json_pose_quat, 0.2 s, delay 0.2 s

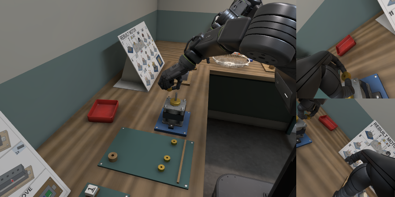R 453 -119 172, 0 0 -100, 98 18 0, 81, tips 13 -11 103, 20 88 105, 6 90 105, -8 34 56, -18 33 50. L 536 109 122, 0 0 -100, -96 -29 0, 7, tips 15 -25 90, 15 -52 92, 6 -38 53, -8 -36 47, -18 -35 42. Base. Camera 438 774 482, 23 -83 -51, -96 -27 2
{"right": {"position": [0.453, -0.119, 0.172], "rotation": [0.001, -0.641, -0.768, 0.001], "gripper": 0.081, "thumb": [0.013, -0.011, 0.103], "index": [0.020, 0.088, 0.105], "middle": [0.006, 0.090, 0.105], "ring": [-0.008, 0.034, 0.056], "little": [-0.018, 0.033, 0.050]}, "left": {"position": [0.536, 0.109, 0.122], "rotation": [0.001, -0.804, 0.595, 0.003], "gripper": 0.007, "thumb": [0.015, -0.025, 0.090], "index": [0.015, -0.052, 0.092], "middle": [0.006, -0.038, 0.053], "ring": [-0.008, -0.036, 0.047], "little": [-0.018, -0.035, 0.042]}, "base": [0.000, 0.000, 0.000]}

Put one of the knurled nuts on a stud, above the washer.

{"right": {"position": [0.452, -0.118, 0.173], "index": [0.020, 0.089, 0.104], "little": [-0.018, 0.033, 0.049]}, "left": {"position": [0.536, 0.109, 0.105], "rotation": [-0.001, -0.803, 0.596, 0.000], "gripper": 0.000, "thumb": [0.015, -0.032, 0.087], "index": [0.016, -0.044, 0.088], "ring": [-0.008, -0.035, 0.047]}}
